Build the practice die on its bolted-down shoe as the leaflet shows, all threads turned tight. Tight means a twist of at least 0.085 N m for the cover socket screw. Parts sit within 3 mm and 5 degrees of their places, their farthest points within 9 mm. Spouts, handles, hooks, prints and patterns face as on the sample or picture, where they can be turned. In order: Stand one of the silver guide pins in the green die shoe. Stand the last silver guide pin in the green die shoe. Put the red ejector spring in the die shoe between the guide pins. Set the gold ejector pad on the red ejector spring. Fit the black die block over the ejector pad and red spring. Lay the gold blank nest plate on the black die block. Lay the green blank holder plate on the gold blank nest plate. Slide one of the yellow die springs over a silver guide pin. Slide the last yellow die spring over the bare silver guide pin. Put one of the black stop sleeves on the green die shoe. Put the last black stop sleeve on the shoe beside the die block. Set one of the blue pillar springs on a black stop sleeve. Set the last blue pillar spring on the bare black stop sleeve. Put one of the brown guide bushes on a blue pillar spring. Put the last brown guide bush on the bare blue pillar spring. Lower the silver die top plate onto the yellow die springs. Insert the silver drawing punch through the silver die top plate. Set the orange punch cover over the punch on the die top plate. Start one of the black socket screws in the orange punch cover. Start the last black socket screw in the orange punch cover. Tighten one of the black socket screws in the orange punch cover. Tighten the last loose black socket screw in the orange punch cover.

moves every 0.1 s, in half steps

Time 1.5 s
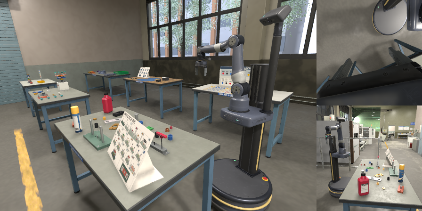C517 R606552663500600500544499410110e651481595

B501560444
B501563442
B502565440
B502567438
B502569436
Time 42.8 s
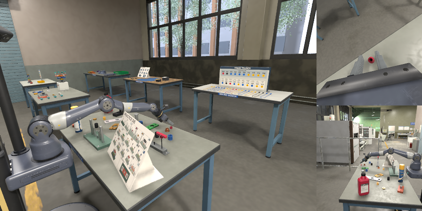C517 R524635567566570526537500407035e414570510

hold
hold
hold
R500516500
R500532500500498500500
R498540500
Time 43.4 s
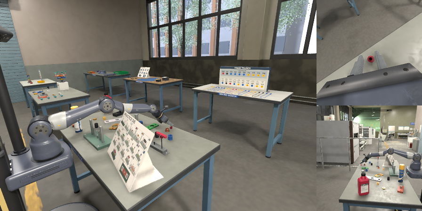C517 R523638567566570526538500407035e414572511

R500530498
R498522498
R498510498
R498504500
hold
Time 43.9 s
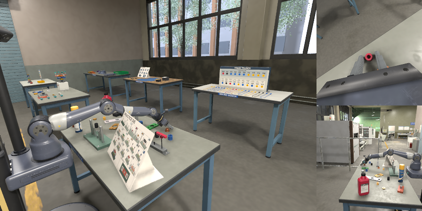C517 R523644567566570527538500407035e415576511

hold
R498498498500500500477
hold
hold
hold
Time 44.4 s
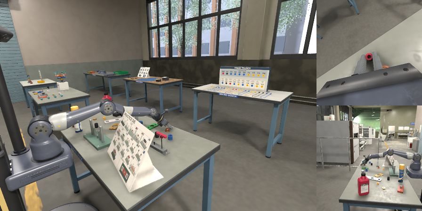C517 R523644567566570527538500407020e415576511

hold
hold
R500494498
R500474498
R498450498
R492430498500504500500
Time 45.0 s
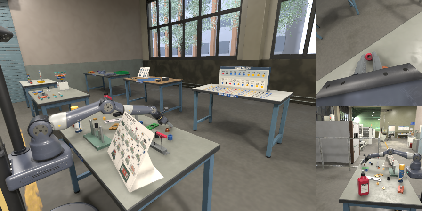C517 R524638567566570527538500407019e414572510

R484424494500508500500
R466442486500520500500
R450470476500532500500
R440486476498536498500
R438492474498538500500
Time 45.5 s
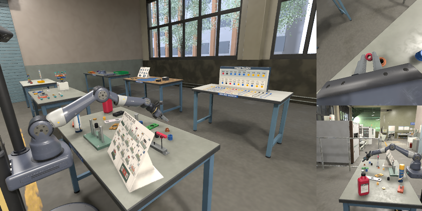C517 R514626563571570512518499402019e407553512

R436494474500538500500
R438494472500538500500
R438494472500538500500
R436494474500540500500
R434494474500540500500
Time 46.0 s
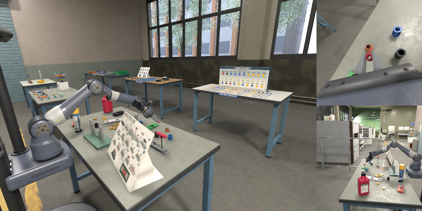C517 R496625557571569487482500402019e398543516

R434494474500538502500
R434494474500538502500
R436496474500538500500
R434496474500538500500
R432494476500538502500
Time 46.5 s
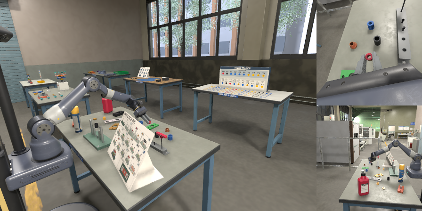C517 R479623550562569463450500414019e391539520

R432494476500538502500
R432496476500538500500
R432496476500538500500
R432494476500538502500
R432494476500538502500
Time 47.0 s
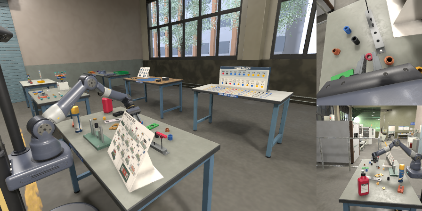C517 R460622544546569444423500437019e386537522

R432494476500538502500
R430494478500538500500
R430494478500536500500
R430494476500538502500
R432494478500538502500
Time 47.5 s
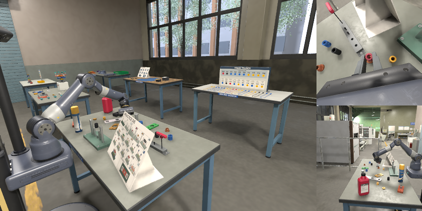C517 R442621538524569432406500467019e383534522

R432494480500538500500
R430494480500538500500
R430494478500536502500
R432494480500536502500
R430494480500538500500
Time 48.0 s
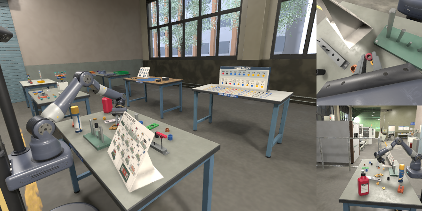C517 R423619534499569428400500501019e381530521

R430494480500538500500
R432492482500538500500
R432494482502538500500
R432494482502536502500
R432494482500538502500
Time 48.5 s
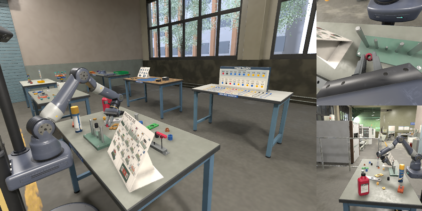C517 R404618529474569433407500536019e378524516

R434498484500538500500
R434504484500536500500
R442520486500530500500
R452536490500526500500
R470540494502516502500
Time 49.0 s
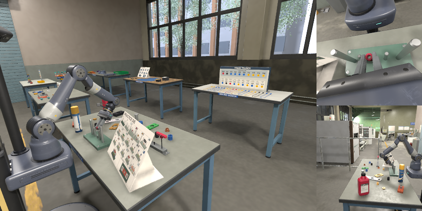C517 R388622526455569444422501563019e376521513

R488534496502508500500
R498522496
R500512498500500500500
R500504498
hold
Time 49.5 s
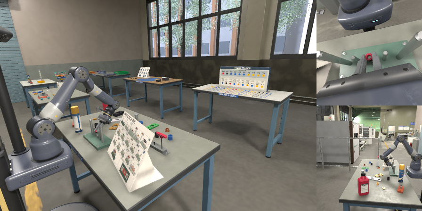C517 R386628526453569445425500566019e378523514

R500500498
hold
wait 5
R500512498
R498522500500502500500
R498524500
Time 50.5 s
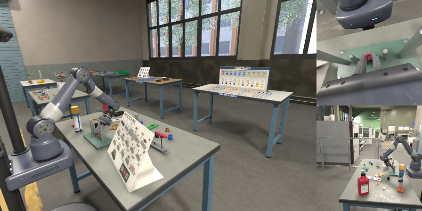C517 R386631526452569446425500566019e379524516

R500518498
R500524498
R500530498
R500524498
R500514498
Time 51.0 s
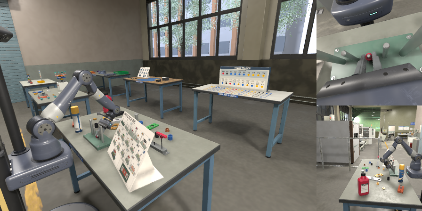C517 R386637526452569446425500566019e381528518

hold
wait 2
R500500498
R500500498502500500510
hold
R500498498500500500500
